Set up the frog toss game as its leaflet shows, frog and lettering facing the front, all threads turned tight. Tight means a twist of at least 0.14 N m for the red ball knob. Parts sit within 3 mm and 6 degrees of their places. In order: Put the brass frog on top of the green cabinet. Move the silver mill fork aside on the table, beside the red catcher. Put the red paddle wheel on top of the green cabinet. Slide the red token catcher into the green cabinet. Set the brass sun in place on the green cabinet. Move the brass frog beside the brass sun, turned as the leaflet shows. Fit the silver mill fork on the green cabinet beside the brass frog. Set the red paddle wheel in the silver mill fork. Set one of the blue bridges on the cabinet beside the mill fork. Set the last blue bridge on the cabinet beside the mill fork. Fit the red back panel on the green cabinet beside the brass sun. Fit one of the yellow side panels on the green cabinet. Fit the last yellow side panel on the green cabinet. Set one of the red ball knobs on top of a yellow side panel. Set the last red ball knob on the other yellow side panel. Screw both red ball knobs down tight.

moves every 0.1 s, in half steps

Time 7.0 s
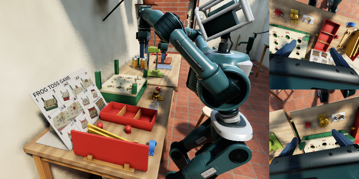C524 R552574547499600500475500403110e620533577 L515552490501600500474500403110e533509415

B522489485
B513494492
hold
hold
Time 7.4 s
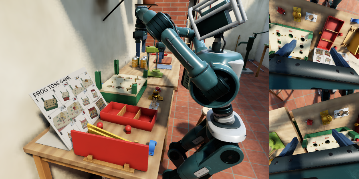C524 R550574551499600500473500404110e618533582 L512552495501600500472500404110e526509422

R501498498
hold
hold
hold
hold
